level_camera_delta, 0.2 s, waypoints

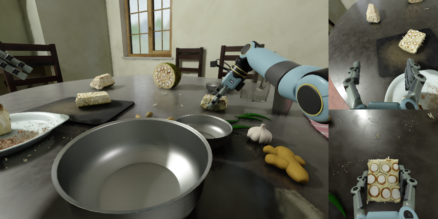R 198 195 627, -48 85 21, 39 0 92, 72. L -496 49 539, 17 64 75, 90 21 -38, 104. Camera 217, 0 33 94, 100 0 0

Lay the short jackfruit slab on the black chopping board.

R490464499500500500496 L500499499
